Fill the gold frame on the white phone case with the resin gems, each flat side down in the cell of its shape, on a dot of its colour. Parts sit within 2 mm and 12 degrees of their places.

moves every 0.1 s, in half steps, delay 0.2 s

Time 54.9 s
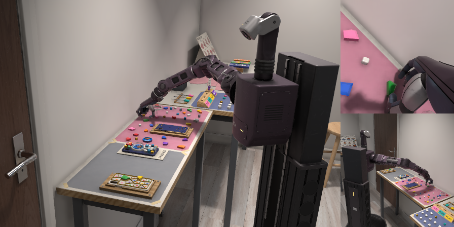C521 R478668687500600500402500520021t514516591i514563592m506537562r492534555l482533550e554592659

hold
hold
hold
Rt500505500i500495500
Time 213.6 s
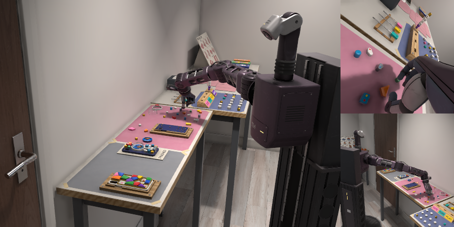C521 R531664718500600499545500589017t514519591i514560592m506536562r492534555l482533550e570596654

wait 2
R499498496
hold
R499508496t499498500i499502500
R499528496
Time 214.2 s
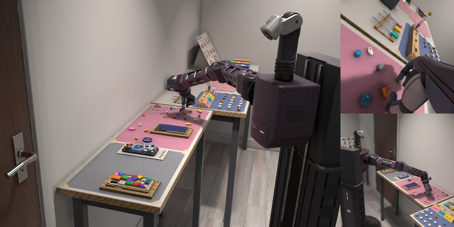C521 R531664718500600500545500589017t514519591i514560592m506536562r492534555l482533550e569596654

R501538496i500502500
R501530496
R503516496
R501504496
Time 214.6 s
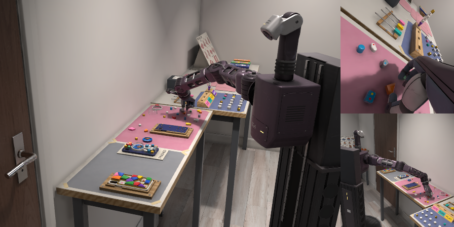C521 R531670718500600500545500589019t514517591i514562592m506536562r492534555l482533550e565597653

hold
hold
hold
hold
hold
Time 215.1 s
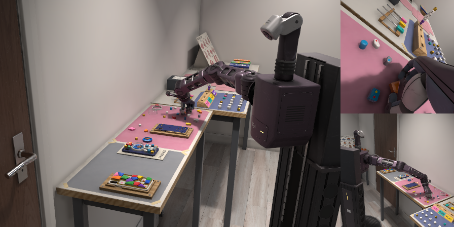C521 R531671718500600500545500589020t513517591i514562592m506536562r492534555l482533550e565597653

R501496494
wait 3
Rt501505500i501495500
hold
Ri500495500
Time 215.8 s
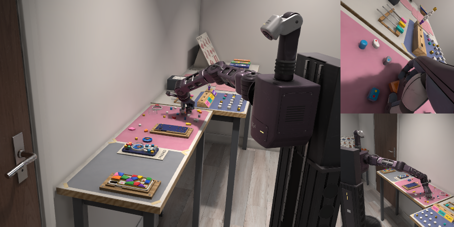C521 R531671717500600500545500589019t514517591i514562592m506536562r492534555l482533550e565597653

Rt500502500i500495500
Ri500497500
Rt499498499i500499499l500500499
Rt500498499m500500499r500500499
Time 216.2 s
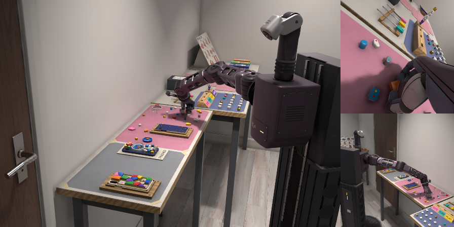C521 R531671717500600500545500589012t514521591i514556592m506536562r492534555l482533550e565597653

Rt500501499i500498499l500500498
Rr500500499
Ri500498500m500500499r500500499
hold
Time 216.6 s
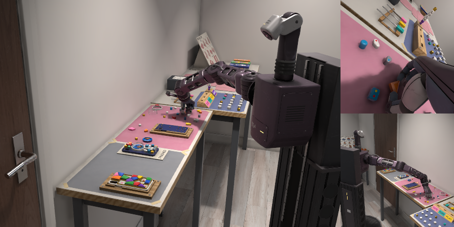C521 R531671717500600500545500589013t514520590i514555591m506536561r492534554l482533549e565597653

R501496496
R501482496500498500500
R500462492500496500500
R497444475498488500500
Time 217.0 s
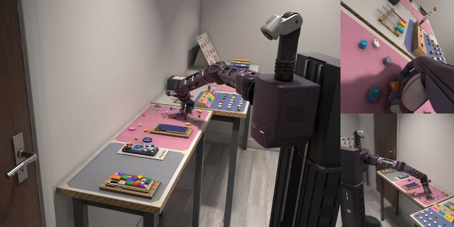C521 R530671717500600500545500589012t514521590i514555592m506536560r492534554l482533548e566597654

R491432451500474500500
R485444424500458500500
R479464400500442500500
R476484385500434500500
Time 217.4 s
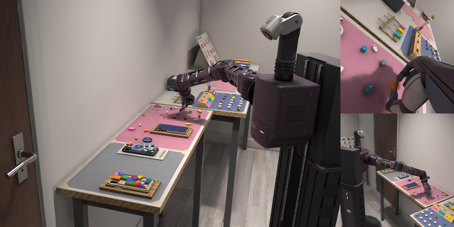C521 R529659711500600500533500595012t514521590i514555592m506536560r492534554l482533548e581594656

R474494376500432502500
R472500374498430500500
R472502374498428500500e523478496
R472502376498428500500e519482498
